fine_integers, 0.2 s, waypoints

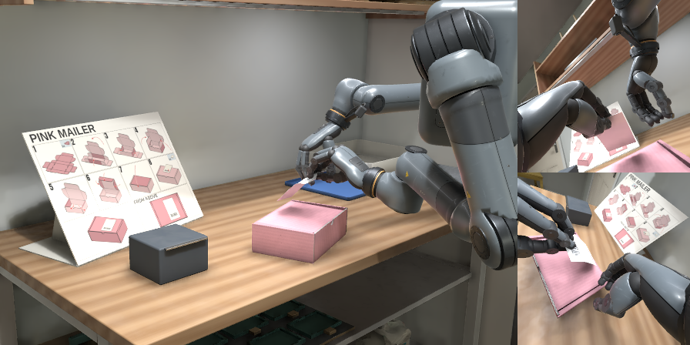R 434 -158 929, -17 6 -98, 82 56 -11, 26, tips 17 26 123, 25 68 125, 6 68 124, -15 69 121. L 394 -58 969, 88 -17 -45, -46 -3 -89, 0, tips 17 -39 123, 24 -50 125, 6 -53 125, -13 -49 120. Base. Camera -160 1202 1292, 48 -85 -23, -87 -49 1
43445,-15786,92939,-14044,-26141,451,2575,1701,2581,12340,2543,6805,12484,560,6807,12439,-1451,6861,12101,39357,-5847,96925,-15287,16494,-11255,0,1658,-3946,12302,2376,-5048,12491,560,-5296,12488,-1272,-4851,11970,0,0,0

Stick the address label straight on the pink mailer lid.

43513,-15880,92949,-14057,-26051,430,2582,1709,2568,12340,2569,6785,12435,560,6949,12427,-1471,6873,12104,39357,-5847,95925,-15656,16156,-11428,0,2003,-5355,11796,2286,-4056,12114,560,-4868,12283,-1302,-4827,11960,4,1,10
